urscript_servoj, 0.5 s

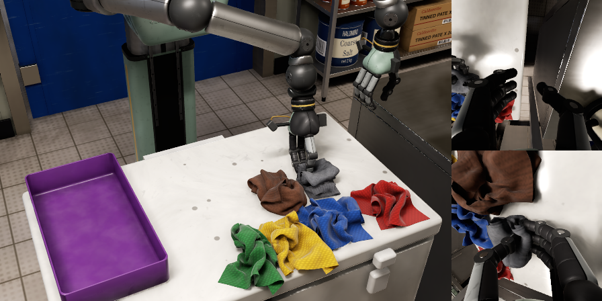R joints 98 -23 -118 61 -70 -5 9, 595 144 877, 42 -11 -90, -88 20 -44, 11, tips 0 -18 143, 23 4 145, 0 11 146, -23 5 145. L joints 128 46 -135 94 -73 24 41, 555 369 1002, 0 1 -100, 0 100 1, 34, tips 0 26 145, 23 -25 147, 0 -25 147, -23 -25 147. Torso joints 716. Base. Camera 1524 -527 1780, -72 34 -60, 43 90 0
servoj([1.7083, -0.3946, -2.0590, 1.0697, -1.2227, -0.0844, 0.1617]) # right
rq_move(233) # right
set_thumb([0.000, -0.018, 0.143]) # right
set_index([0.023, 0.004, 0.145]) # right
set_middle([0.000, 0.011, 0.146]) # right
set_ring([-0.023, 0.005, 0.145]) # right
servoj([2.2358, 0.7944, -2.3607, 1.6331, -1.2705, 0.4190, 0.7159]) # left
rq_move(187) # left
set_thumb([0.000, 0.026, 0.145]) # left
set_index([0.023, -0.025, 0.147]) # left
set_middle([0.000, -0.025, 0.147]) # left
set_ring([-0.023, -0.025, 0.147]) # left
set_torso([0.716])
set_base([0.000, 0.000, 0.0000])

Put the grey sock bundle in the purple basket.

servoj([1.7438, -0.3814, -2.0297, 1.0948, -1.2474, -0.0720, 0.1639]) # right
rq_move(255) # right
set_thumb([0.000, -0.006, 0.139]) # right
set_index([0.023, 0.000, 0.144]) # right
set_middle([0.000, 0.004, 0.144]) # right
set_ring([-0.023, 0.000, 0.143]) # right
servoj([2.2370, 0.7954, -2.3605, 1.6350, -1.2711, 0.4185, 0.7168]) # left
set_thumb([0.000, 0.027, 0.145]) # left
